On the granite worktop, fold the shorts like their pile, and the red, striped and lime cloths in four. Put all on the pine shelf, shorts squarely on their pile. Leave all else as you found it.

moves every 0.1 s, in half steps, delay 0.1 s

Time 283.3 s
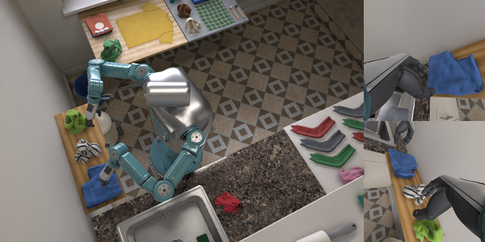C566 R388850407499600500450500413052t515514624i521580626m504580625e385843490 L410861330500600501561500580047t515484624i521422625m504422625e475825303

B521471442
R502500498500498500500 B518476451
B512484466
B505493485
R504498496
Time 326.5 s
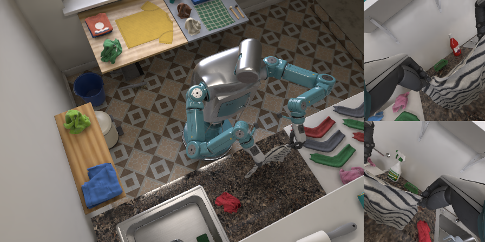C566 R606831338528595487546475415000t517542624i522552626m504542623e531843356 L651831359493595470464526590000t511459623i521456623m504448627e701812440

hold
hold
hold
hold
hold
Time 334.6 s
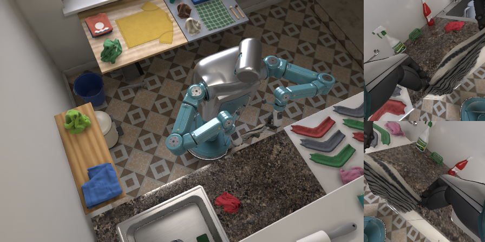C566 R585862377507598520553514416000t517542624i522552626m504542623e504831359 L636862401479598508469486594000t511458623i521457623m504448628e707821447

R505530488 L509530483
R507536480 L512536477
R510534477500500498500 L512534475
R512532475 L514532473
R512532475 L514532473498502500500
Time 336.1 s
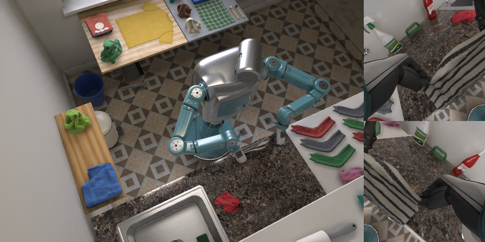C566 R595882358508598521553514417000t517542624i522552626m504542623e505842360 L645882381479598508471486595000t511458623i521457623m504448628e707834446

R516518463 L518518463
R516514463 L518516463
R517512461 L518512463
R517510461 L519510461
R519506461 L521506459
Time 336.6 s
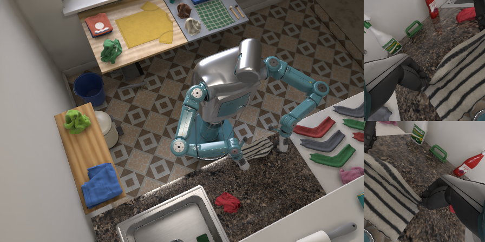C566 R599887347508598521553514417000t517542624i522552626m504542623e509845359 L650887371479598508471486595000t511458623i521457623m504448628e705837443

R519504459498500498500 L521504457498498500500e493498487
R521502457 L521504457496498500500e491494485
R519504457496500498500 L521502457496500498500
R519502457 L521502455496500498500
R519502457 L521502455
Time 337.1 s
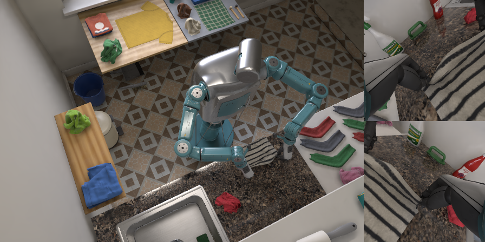C566 R604888338509598519554512416000t517542624i522551626m504542623e513845358 L655887361480598506470488595000t511458623i521457623m504448628e703836440

R521500455498502498500 L521502457
R521502457496502498500 L521500457496500500500
R519502457e524494494 L521500457
R519500457e526490494 L521502457496498498500
R519500457496500498500 L521500457496498498500
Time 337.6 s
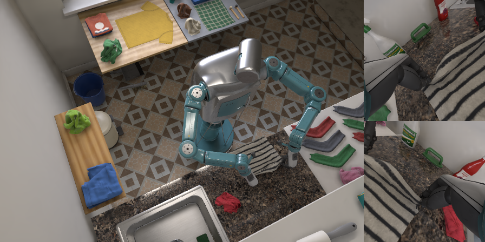C566 R610888325510598518553510416000t517542624i522551626m504542623e521844357 L660888348480598504470490595000t510458623i521457623m504448628e699837434

R521500457 L521498457496500498500
R521500455496502498500 L521500455496500498500
R521498453494502498500 L521500453494498498500
R521498453494500498500 L521498453494498498500
R521498453494500498500 L521496455494498498500
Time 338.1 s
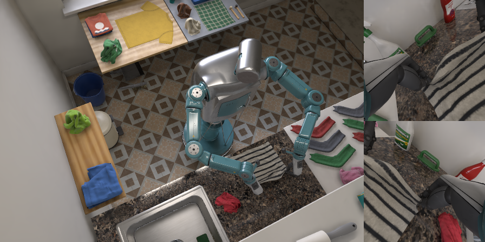C566 R615888314512598514553506415000t517542624i522551626m504542623e529844356 L666888336482598500469494595000t510458623i521457623m504448628e694838428

R521496453494502496500 L521498455494498500500e478494476
R521496453494502496500 L523498453494500498500
R521496453494502498500 L523494453494500498500
R519496457494502498500 L519494457494498498500
R512496473 L512498473
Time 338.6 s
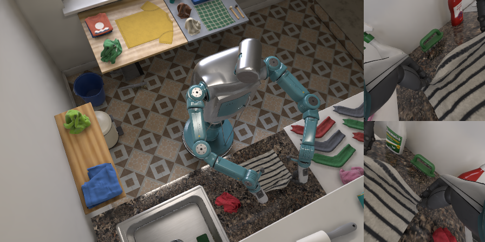C566 R621887303514598510552501415000t517542624i522551626m504542623e537843356 L671887326483598496468498595000t510458623i521457623m504448628e689837423

R505498490
L502500500498500500500
hold
L500500500
hold
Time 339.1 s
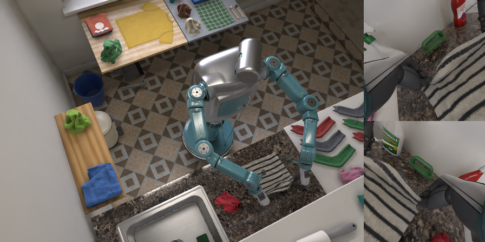C566 R622887300515598509552500414000t517542624i522551626m504542623e541843357 L672887323483598494468500595000t510458623i521458623m504448627e686837421

R498494504496500500500 L498494506498500498500
R493484514492500497500 L495484516492500493500
R490478523486500497500 L490476525489500491500
R488478527484500497500 L488476529487500489500
R486480529484502497500e454496497 L488480531487498489500
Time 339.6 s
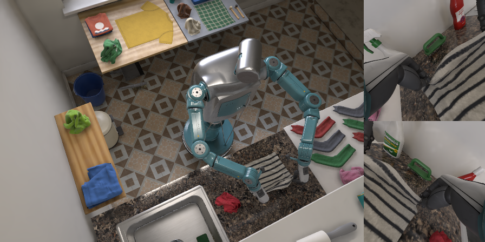C566 R620883304517599500552491415000t517542624i522551626m504542623e533843356 L670883327489599487468509594000t510458623i521458623m504448627e692836426

R486484531484502495500 L488484531485498491500
R484486533482502493500 L488486533484500493500
R484488533485502491500 L486490533482500493500
R482492533485504491500 L486492533482498493500e524506532
R482494533485504491500 L486494533482498495500e520506527
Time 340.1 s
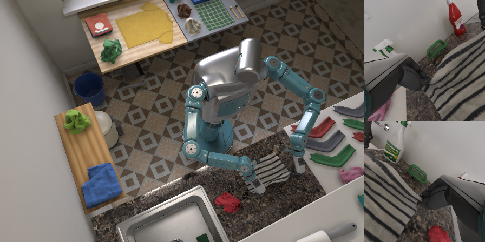C566 R617879311522597487549477416000t517542624i522551626m504542623e524844356 L667879334496596474468524592000t510458623i521458623m504448627e698837432

R482500535483504491500 L486498533482498495500
R482504535483504491500 L484506533482500495500
R482510535485504489500 L484510533482500493500
R484512533485502489500 L486514533482498493500
R482516531485502491500 L486516531482498495500
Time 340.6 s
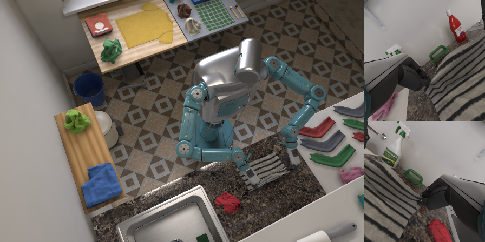C566 R612880320531590470542459419000t517543624i522551626m504542623e513851360 L663880343502590457469541585000t510458623i521458623m504448627e703843441

R482518531485504491500e475524514 L486518529482498495500
R484520531485504491500 L486520529482498495500
R486522529485502491500 L486524529484498495500
R486526527486502493500 L488526527484500495500
R486526525486502493500 L488526525484500495500
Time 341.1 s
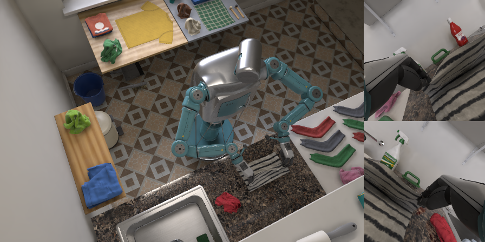C566 R608885327537583458537445425000t517543624i522551626m504542623e508859364 L660885350506582444470555578000t510458623i521458623m504448627e703852446

R486526525487502491500 L488526525484498495500e497528514
R486528525485502491500 L488528525484498495500
R486528525485502491500 L486528525484498495500
R488526525486502493500 L488528525486498495500
R488526525488502493500 L488526525486498495500
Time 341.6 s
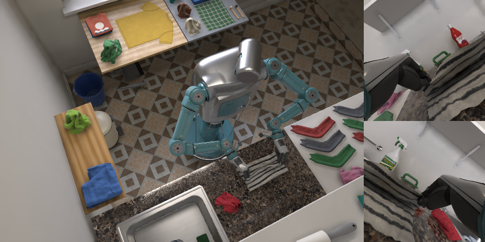C566 R605892334542574447531434432000t517543624i522551626m504542623e504867370 L657892356511574433471567569000t510458623i521458622m504448627e702860450

R488528525487502491500 L488528525484498495500
R489522519488502493500e495518516 L491522519486498497500
R493512510 L495512510
hold
hold
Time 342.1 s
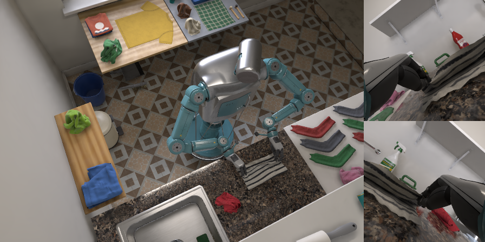C566 R603896337544568441527428437000t517543624i522551626m504542623e503871373 L655896360513567427472573562000t510458623i521458622m504448627e700865452

hold
R497504508496502498500 L500504504498502498500
R495508514494506496500 L497508508494504498500
R493512518492506495500 L495510512492504497500
R493510518492506495500 L495510512492504497500
R493510518492506495500 L497510510492504497500
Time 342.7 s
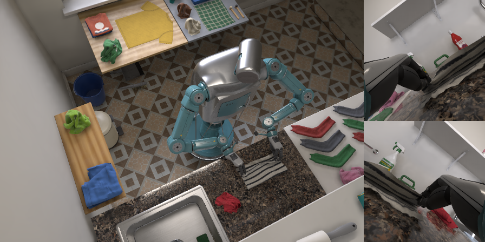C566 R603897339544565438524425438000t517543624i522551626m504542623e503874375 L654897361512565425474575560000t510458623i521458622m504448627e700866453

R493510520492506495500 L497510510492504497500
R493510518492506495500 L497510510492504497500i496524483
R493510518492506495500 L497512510492504497500
R495506512
L500502502
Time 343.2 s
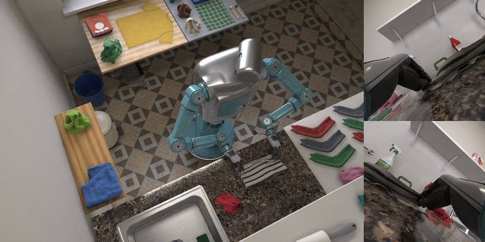C566 R601900344543558431518420443000t517543624i522551626m504542623e504879379 L653900363511559420478580556000t510458623i521458622m504448627e699869456

hold
hold
R500498498t505540474i495469481m501492494 L500498500t511462477i497520487m502518489
R500496498t501519490i498489495m499508501 L500496500t507482491i499502497m501503495
R500494500t498490500i500510499m499519503 L502494500500500502500t505509500i502480503m501486498
R498494500t498477501i499520500m500529503 L502494500t505521502i501472503m501485498
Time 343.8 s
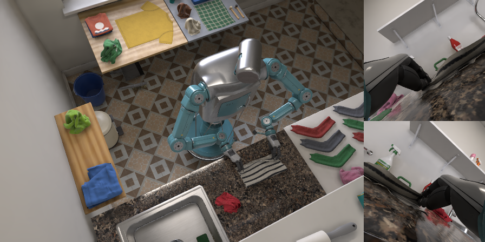C566 R600899344543558431517420443000t517544623i523554626m504545622e504879379 L653899363511559420478580556000t509457622i520456622m504444627e699869456

R498494500502500502500t498473501i498520498m501528502 L500494500t508525503i501470503m500483499e502490494
R500494500t499483500i498513499m501515500 L498494500502500500500m500491500e502492494
R502494500t500495500i499503500m500503500 L498494498t501505500i500495500
R500496500 L500496500t499500500
R500494500 L500494500t499499500i500502500
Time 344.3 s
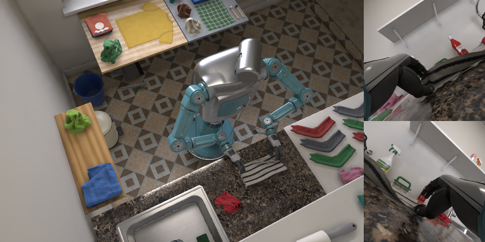C566 R600898344542559432518420442038t515521624i521573625m504574625e504878378 L653898363510559420477580556038t516480624i521426625m504427625e700867456

R500494500t500501500 L500494500
R500494500502500500500 L500494500
R500496500 L500494500
L500496500502500502500
hold
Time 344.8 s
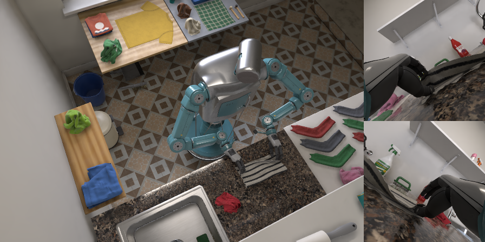C566 R600896344542560432518421442036t515521624i521572626m504572625e504878378 L653896363510559420477580556036t516479624i521428625m504427625e700867456

L500500500500500500500
hold
hold
R495500510 L495500508
R493498520502500502500e496498500 L493500518502500500500
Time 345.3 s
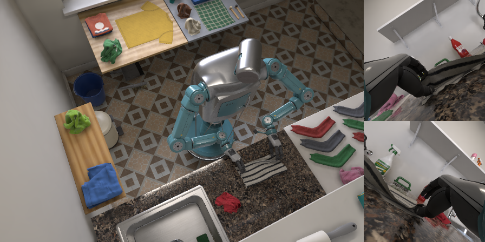C566 R600896344542560432518421442036t515521624i521572626m504572625e503878378 L653896363510560420477579557036t516479624i521428625m504427625e700867456

R490498523e496498500 L490500523504500500500
R490498523502500502500 L490498523
R488498523504500502500 L488498523504500500500
R488496523 L488498523504500500500
R491494521504500502500 L491496521506500500500
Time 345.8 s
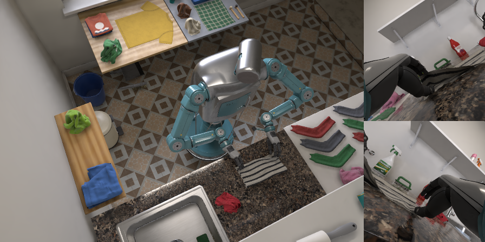C566 R598896350541562434520423440036t515521624i521572626m504572625e502878379 L650896369510562422477577559036t516479624i521428625m504427625e701868458

R493492520508500505500 L491494519508502503500e508490503
R495486514518498507500 L495486514516502505500e512478499
R497476510523496512500 L495478510526502506500e516468495
R498466506527496514500 L498466506530504506500e517460491
R498460504527496514500 L498458504530504506500e519454485
